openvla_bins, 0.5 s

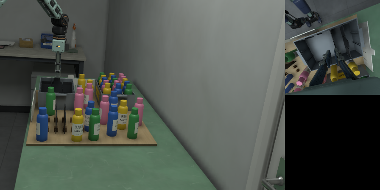R -448 -114 1825, -11 95 28, -16 -29 94, 16. Base. Camera 609, 11 -95 -28

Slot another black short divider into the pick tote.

150 130 62 120 195 148 37 128 128 128
